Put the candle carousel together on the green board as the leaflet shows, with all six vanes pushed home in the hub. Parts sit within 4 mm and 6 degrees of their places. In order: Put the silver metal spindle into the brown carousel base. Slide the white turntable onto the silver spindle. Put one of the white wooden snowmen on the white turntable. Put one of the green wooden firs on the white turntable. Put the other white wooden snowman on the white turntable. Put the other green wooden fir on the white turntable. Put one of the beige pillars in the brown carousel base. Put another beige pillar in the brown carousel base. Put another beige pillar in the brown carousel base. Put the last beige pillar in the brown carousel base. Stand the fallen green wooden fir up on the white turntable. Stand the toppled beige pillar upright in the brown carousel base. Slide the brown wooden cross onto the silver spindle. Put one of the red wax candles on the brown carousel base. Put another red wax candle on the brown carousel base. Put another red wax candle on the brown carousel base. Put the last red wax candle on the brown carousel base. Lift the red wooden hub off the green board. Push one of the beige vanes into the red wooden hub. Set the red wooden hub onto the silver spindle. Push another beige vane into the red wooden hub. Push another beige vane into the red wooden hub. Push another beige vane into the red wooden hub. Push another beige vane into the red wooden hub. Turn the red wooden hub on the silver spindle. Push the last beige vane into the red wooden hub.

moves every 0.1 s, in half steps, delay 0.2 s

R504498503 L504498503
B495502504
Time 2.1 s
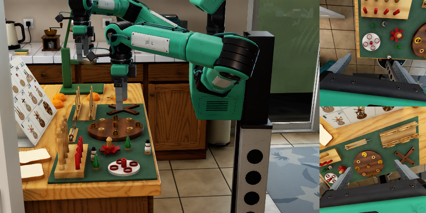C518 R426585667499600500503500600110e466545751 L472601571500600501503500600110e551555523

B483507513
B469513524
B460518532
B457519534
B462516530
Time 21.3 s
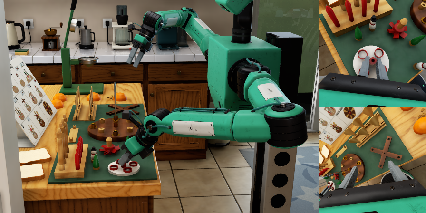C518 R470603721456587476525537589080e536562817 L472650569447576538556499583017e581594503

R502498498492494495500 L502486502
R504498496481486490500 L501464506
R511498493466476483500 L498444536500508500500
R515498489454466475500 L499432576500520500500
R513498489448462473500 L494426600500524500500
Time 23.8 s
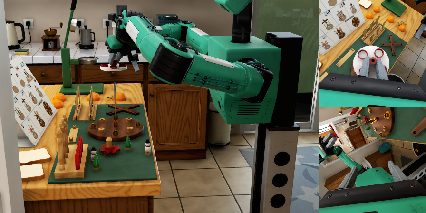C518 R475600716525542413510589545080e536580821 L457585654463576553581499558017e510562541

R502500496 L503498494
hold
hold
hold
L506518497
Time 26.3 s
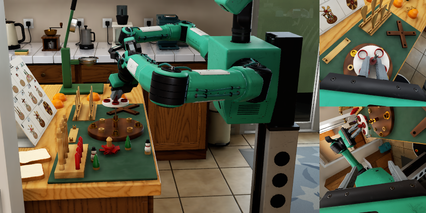C518 R475600716525542413510589545080e535580821 L458622653463576553581499558017e509579537

L502554498
L504538498
L504522498
L504508498
hold
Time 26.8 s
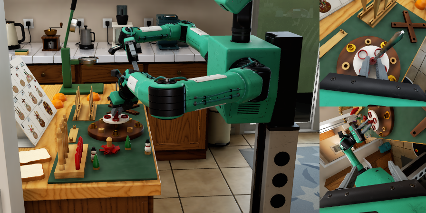C518 R475600716525541413510589545080e536579821 L457637653462576553581500558017e508587536

hold
L504498498500500500513
hold
hold
hold
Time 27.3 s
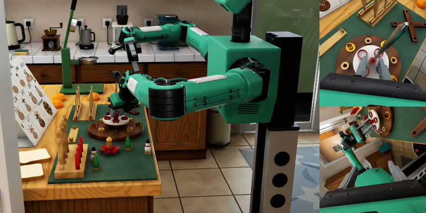C518 R475600716525541413510589545080e536579821 L458638654462576553581500558030e508588537

L505492494
L516466475
L531440453500502500506
L542450436496516500500
L548480424492532499500
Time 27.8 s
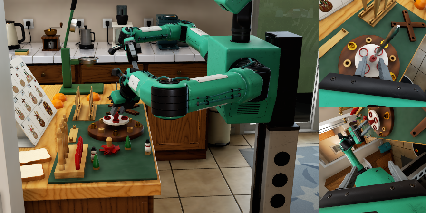C518 R475600716525541413510589545080e535579821 L460633650462576553581500558030e510587534

L551504409488548499500
L555518395484560498500
L557524387482566498500
L560526383482568498500e570512461
L560524383482568498500
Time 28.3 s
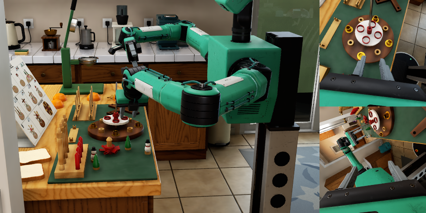C518 R475600716525541413510589545080e535579821 L473631626484582555597504522036e529586519

L559524385480568496500
L550520402484556496500
L537514425488542497500
L522508458492524499500
hold
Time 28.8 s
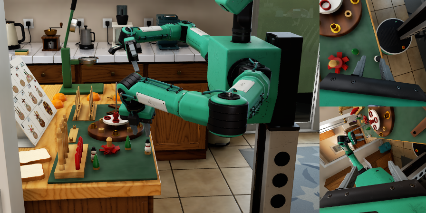C518 R475600716525542413510589545080e535580821 L487637597514589543594502465036e546590510

hold
L502500500
L502502500
L507522509
L512544519
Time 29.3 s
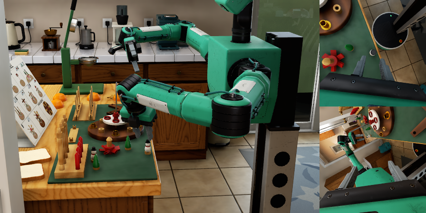C518 R475600716525542413510589545080e535580821 L489638594517590539591501459036e548590509

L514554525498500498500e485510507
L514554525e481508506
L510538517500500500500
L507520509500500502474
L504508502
